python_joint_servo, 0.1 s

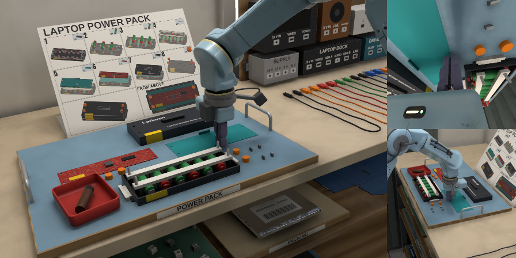R joints -9 28 13 100 -24 62 -81, 533 160 33, -1 1 -100, -100 1 1, 2. Torso joints 399. Base. Camera -128 553 416, 82 -40 -42, -47 -88 -6
arm.servo_j([-0.163, 0.484, 0.221, 1.753, -0.410, 1.078, -1.415])
arm.gripper.move(0.002)
torso.move(0.399)
base.move(0.000, 0.000, 0.000)

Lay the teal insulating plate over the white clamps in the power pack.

arm.servo_j([-0.162, 0.466, 0.225, 1.733, -0.419, 1.124, -1.433])
arm.gripper.move(0.000)
